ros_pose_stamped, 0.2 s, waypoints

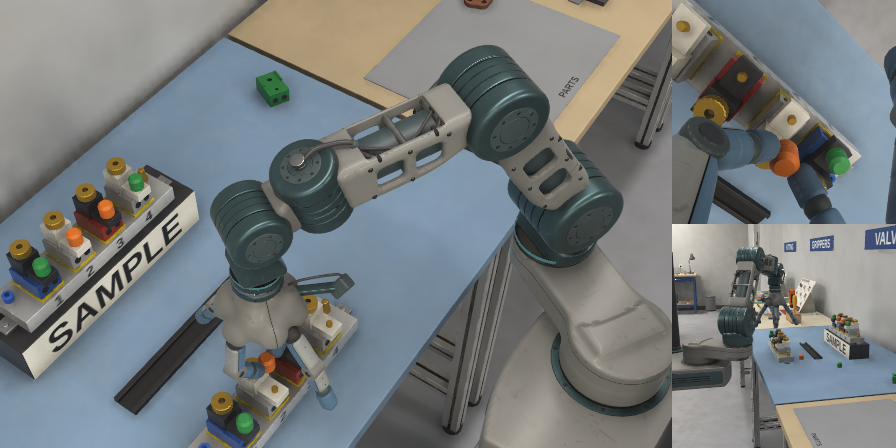R 412 288 143, 0 0 -100, 4 100 0, 16, tips 0 -17 157, 98 0 156, 0 17 157, -104 0 153. Base. Camera -19 742 1149, 37 -52 -77, -82 -57 0
pose: {position: {x: 0.4119, y: 0.2875, z: 0.1427}, orientation: {x: 0.018, y: 1.000, z: 0.001, w: 0.001}}
gripper: {position: 0.0156}
thumb: {thumb_x: 0.0000, thumb_y: -0.0174, thumb_z: 0.1565}
index: {index_x: 0.0980, index_y: 0.0000, index_z: 0.1558}
middle: {middle_x: 0.0000, middle_y: 0.0172, middle_z: 0.1568}
ring: {ring_x: -0.1045, ring_y: 0.0000, ring_z: 0.1530}
base: {forward: 0.0000, left: 0.0000, turn_left: 0.000}

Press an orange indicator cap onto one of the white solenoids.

pose: {position: {x: 0.4023, y: 0.2884, z: 0.1217}, orientation: {x: -0.004, y: 1.000, z: 0.001, w: 0.000}}
gripper: {position: 0.0011}
thumb: {thumb_x: 0.0000, thumb_y: -0.0094, thumb_z: 0.1528}
index: {index_x: 0.0975, index_y: 0.0000, index_z: 0.1560}
middle: {middle_x: 0.0000, middle_y: 0.0026, middle_z: 0.1493}
ring: {ring_x: -0.1043, ring_y: 0.0000, ring_z: 0.1531}
base: {forward: 0.0001, left: 0.0000, turn_left: 0.000}
